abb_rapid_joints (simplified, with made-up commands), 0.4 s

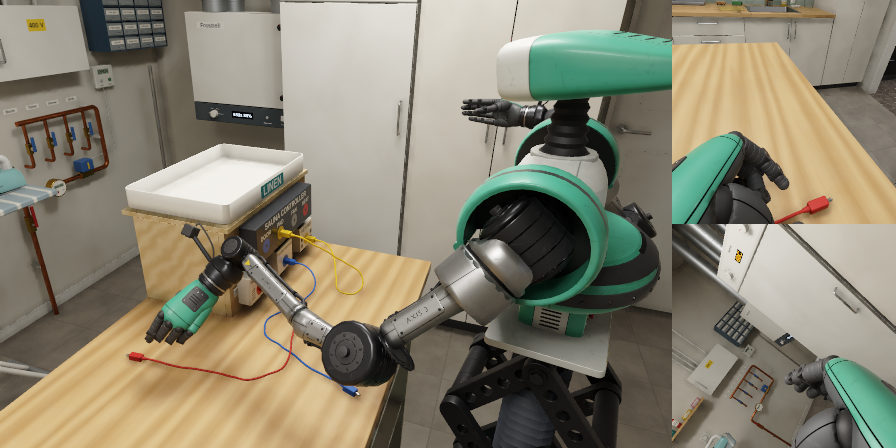R joints -38 29 83 132 -85 46 -110, 312 -505 1282, 85 53 -2, 53 -85 -2, 96, tips 15 -12 123, 21 106 124, 4 106 125, -13 107 122, -28 104 102. L joints 41 26 -29 77 -13 -91 129, 632 383 955, 61 14 -78, 22 -98 0, 20, tips 15 -23 124, 15 -71 125, 6 -43 74, -10 -40 66, -21 -39 59. Torso joints 328. Base. Camera -41 844 1540, 46 -78 -43, -86 -51 1
T_ROB_R: MoveAbsJ [-37.7,29.4,82.9,132.0,-85.4,46.4,-110.5], v10, fine, tool0;
T_ROB_R: g_MoveTo 96.0;
T_ROB_R: Set_thumb [14.9,-12.0,123.1];
T_ROB_R: Set_index [21.1,105.7,124.2];
T_ROB_R: Set_middle [3.9,106.3,125.3];
T_ROB_R: Set_ring [-12.5,106.7,121.6];
T_ROB_R: Set_little [-28.1,104.4,102.2];
T_ROB_L: MoveAbsJ [40.8,26.4,-28.6,76.6,-12.7,-90.6,129.0], v10, fine, tool0;
T_ROB_L: g_MoveTo 19.7;
T_ROB_L: Set_thumb [14.9,-22.6,124.2];
T_ROB_L: Set_index [14.9,-71.0,125.3];
T_ROB_L: Set_middle [6.5,-43.5,73.9];
T_ROB_L: Set_ring [-9.6,-39.8,65.6];
T_ROB_L: Set_little [-21.1,-38.7,59.4];
Set_torso [328.4];
Set_base [0.0,0.0,0.0];

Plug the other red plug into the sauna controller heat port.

T_ROB_R: MoveAbsJ [-37.7,29.4,82.8,132.0,-85.5,46.3,-110.4], v10, fine, tool0;
T_ROB_L: MoveAbsJ [41.7,25.7,-28.7,74.0,-13.1,-89.4,129.6], v30, fine, tool0;
T_ROB_L: g_MoveTo 19.8;
T_ROB_L: Set_thumb [14.9,-22.7,124.2];
T_ROB_L: Set_index [14.5,-71.1,125.5];
T_ROB_L: Set_middle [6.4,-43.5,73.7];
T_ROB_L: Set_ring [-9.6,-39.9,65.8];
T_ROB_L: Set_little [-20.9,-38.7,59.4];
Set_base [0.1,0.1,0.0];
